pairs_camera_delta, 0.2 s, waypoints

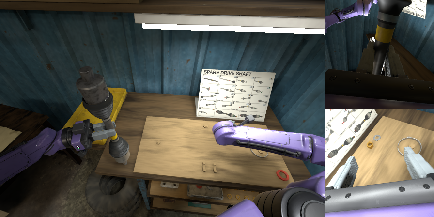R 375 107 693, 69 7 72, 55 60 -58, 94. L -184 73 525, 97 -19 17, -25 -69 68, 25. Base. Head -23 45. Camera 713, 0 -71 -71

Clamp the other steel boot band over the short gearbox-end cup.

R: position x=+73 y=+79 z=+3 rotation rx=-1.7 ry=+5.1 rz=+6.5 | L: position x=+0 y=+0 z=-1 rotation rx=+0.2 ry=+0.0 rz=-0.1 grip=-10 | base forward=+0 left=+0 turn_left=+0.0 | head pan=+0.9 tilt=+0.0
